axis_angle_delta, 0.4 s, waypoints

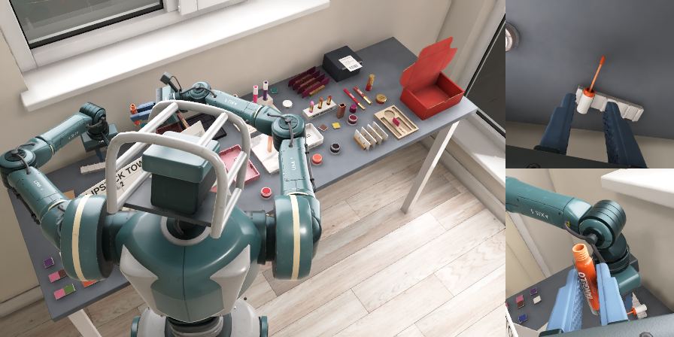R 523 203 336, -10 95 -29, 99 10 0, 15. L 551 338 112, 7 3 -100, -40 91 0, 29. Base. Camera -455 -101 1366, 60 -3 -80, -1 -100 2

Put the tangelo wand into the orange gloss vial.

right position: 0.0 0.0 0.0; gripper: 0.0
left position: 2.6 1.8 -3.8; rotation: 0.20 -0.45 -0.87 8.0
base: 0.0 0.0 0.0
